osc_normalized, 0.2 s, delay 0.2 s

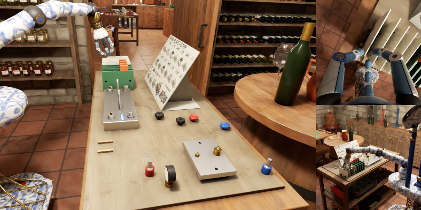R 609 417 148, 30 0 -95, 0 -100 0, 26, tips 0 -21 147, 18 10 147, -18 10 147. Base. Camera 594 -962 479, 22 87 -45, 97 -23 4

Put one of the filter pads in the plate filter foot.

[0.027, -0.003, -0.072, 0.004, -0.004, 0.000, 0.63, 0.000, 0.000, 0.000, 0.000, 0.000, 0.000, 0.000, 0.000, 0.000, 0.000, 0.000, 0.000]
